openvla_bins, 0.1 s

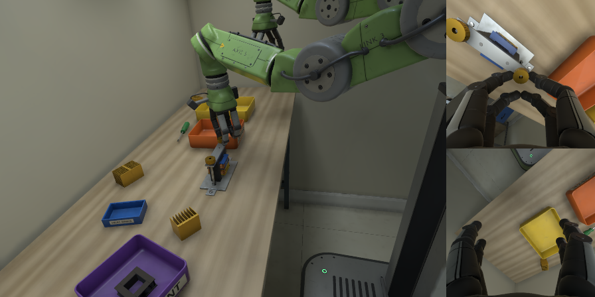R 161 -352 1018, 11 87 48, -77 38 -51, 126, tips 18 -74 147, 18 74 147, -18 74 147, -18 -74 147. L 13 -35 766, 17 85 50, -35 -43 84, 22, tips 18 19 147, 18 -19 147, -18 -7 143, -18 8 143. Base. Camera 435, -11 -87 -49

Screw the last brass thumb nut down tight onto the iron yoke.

128 128 128 128 128 128 255 128 128 128 128 128 128 128 128 128 128 128 128 126 126 130 124 94 109 55 128 130 128 128 126 128 128 125 128 128 131 128 128 128 128
